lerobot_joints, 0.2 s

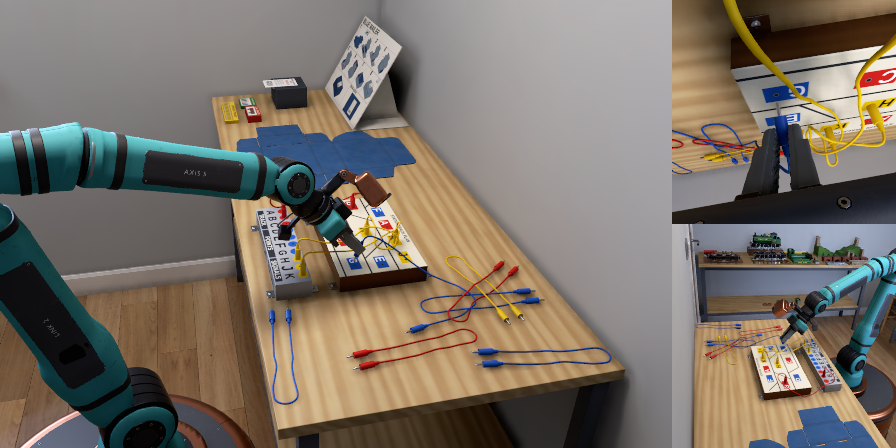R joints -5 -23 133 -13 31 20, 547 13 889, 64 -7 -77, 11 99 0, 10. Camera 20 -981 1604, 37 78 -51, 90 -43 1
{"j1.pos": -4.6, "j2.pos": -22.6, "j3.pos": 132.6, "j4.pos": -13.3, "j5.pos": 31.3, "j6.pos": 19.6, "grip.pos": 9}

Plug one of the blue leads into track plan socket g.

{"j1.pos": -4.4, "j2.pos": -21.8, "j3.pos": 133.1, "j4.pos": -13.5, "j5.pos": 29.9, "j6.pos": 19.8, "grip.pos": 0}
